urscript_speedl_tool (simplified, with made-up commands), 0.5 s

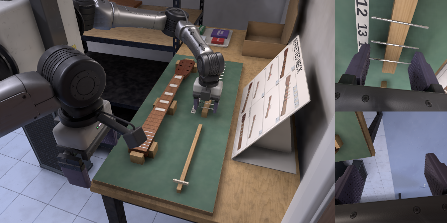R -139 364 325, 0 100 0, -29 0 -96, 94. L 135 587 771, 0 100 0, 95 0 -31, 60. Base. Camera 638, -1 62 78, 100 1 0

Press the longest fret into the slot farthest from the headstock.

right: speedl(in_tool([0.000, 0.000, 0.000, 0.00, 0.00, 0.00]), a=5)
right: rq_move(0)
left: speedl(in_tool([-0.013, -0.009, -0.045, 0.00, 0.00, 0.00]), a=5)
left: rq_move(124)
set_base([0.000, 0.000, 0.000])
